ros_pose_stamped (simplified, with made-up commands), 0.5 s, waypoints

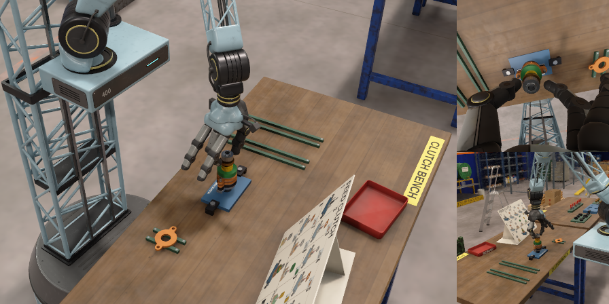R 561 -3 148, 0 -2 -100, -15 -99 2, 44, tips 0 -35 176, 30 124 157, 0 32 178, -30 124 157. Base. Camera 1298 -1072 1256, -43 63 -65, 82 58 1
pose: {position: {x: 0.5611, y: -0.0028, z: 0.1479}, orientation: {x: 0.997, y: -0.078, z: 0.000, w: 0.009}}
gripper: {position: 0.0439}
thumb: {thumb_x: 0.0000, thumb_y: -0.0349, thumb_z: 0.1757}
index: {index_x: 0.0303, index_y: 0.1245, index_z: 0.1568}
middle: {middle_x: 0.0000, middle_y: 0.0324, middle_z: 0.1778}
ring: {ring_x: -0.0303, ring_y: 0.1245, ring_z: 0.1568}
base: {forward: 0.0000, left: 0.0000, turn_left: 0.000}

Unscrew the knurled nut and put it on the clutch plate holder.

pose: {position: {x: 0.5598, y: -0.0020, z: 0.1483}, orientation: {x: 0.879, y: -0.477, z: -0.002, w: 0.010}}
gripper: {position: 0.0443}
thumb: {thumb_x: 0.0000, thumb_y: -0.0354, thumb_z: 0.1756}
index: {index_x: 0.0303, index_y: 0.1243, index_z: 0.1570}
middle: {middle_x: 0.0000, middle_y: 0.0327, middle_z: 0.1777}
ring: {ring_x: -0.0303, ring_y: 0.1243, ring_z: 0.1570}
base: {forward: 0.0003, left: 0.0000, turn_left: 0.000}
